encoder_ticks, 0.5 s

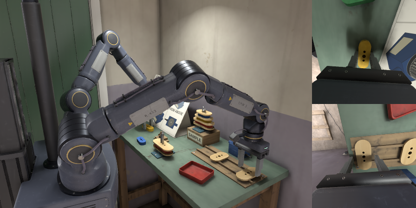R joints 2 62 0 55 -22 64 -3, 640 -227 42, 0 0 -100, -18 98 0, 64. L joints 19 35 -4 105 -29 37 -73, 431 352 22, 0 0 -100, 96 27 0, 33. Torso joints 486. Base. Camera 68 -819 528, 32 90 -29, 94 -34 -2
2070,2753,2043,2672,1798,2774,2017,64,2259,2441,2007,3239,1722,2464,1213,33,486,0,0,2048

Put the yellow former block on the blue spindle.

2069,2753,2043,2672,1798,2775,2017,64,2116,2315,2049,3288,1739,2600,1328,0,486,0,0,2048
